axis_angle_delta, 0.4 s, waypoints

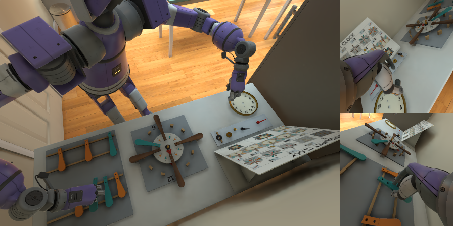R 309 -408 61, 0 0 -100, 62 78 -1, 14, tips 15 33 125, 24 61 125, 6 62 126, -10 41 58. L 475 317 119, 0 0 -100, -59 81 0, 21, tips 17 -21 107, 17 -72 108, 6 -43 74, -10 -40 66. Base. Camera 540 -245 785, -29 38 -88, 76 65 3

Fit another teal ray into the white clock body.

right position: 5.5 9.8 0.0; rotation: -0.01 -0.04 -1.00 8.2; gripper: 0.0; thumb: 0.1 1.3 -0.4; index: -0.1 -0.5 -0.2; middle: 0.0 -0.8 -0.3; ring: 0.0 0.1 -0.2
left position: 0.0 0.0 0.0; gripper: 2.2; thumb: 0.0 0.1 0.0; index: 0.0 0.0 0.0; middle: 0.0 0.0 0.0; ring: 0.0 0.0 0.0
base: 0.0 0.0 0.0
